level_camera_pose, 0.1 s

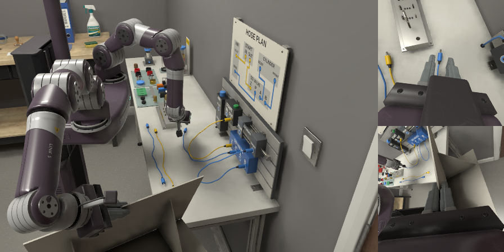R -155 538 529, 47 62 62, 38 49 -78, 7. L -27 765 1331, 14 68 72, 98 0 -19, 27. Base. Camera 847, 0 51 86, 100 0 0
R461634382547562562538549422007 L493691583514568572598500481027 B500500500

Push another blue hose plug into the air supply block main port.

R461634382547562563538550422000 L494694585514568572598499481027
